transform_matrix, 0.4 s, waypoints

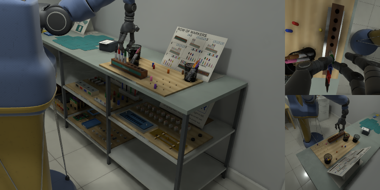R 482 -579 959, -5 8 -100, -67 74 9, 15, tips 0 -11 175, 15 45 178, -15 9 177. Base. Camera -1261 -479 1462, 90 -11 -43, -11 -99 4
matrix: -0.743 -0.668 -0.045 0.482 -0.669 0.739 0.080 -0.579 -0.020 0.090 -0.996 0.959; gripper: 0.015; thumb: 0.000 -0.011 0.175; index: 0.015 0.045 0.178; middle: -0.015 0.009 0.177
base: 0.000 0.000 0.000

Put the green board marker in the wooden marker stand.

matrix: -0.743 -0.668 -0.044 0.482 -0.669 0.739 0.079 -0.579 -0.020 0.088 -0.996 0.959; gripper: 0.019; thumb: 0.000 -0.014 0.174; middle: -0.015 0.012 0.177
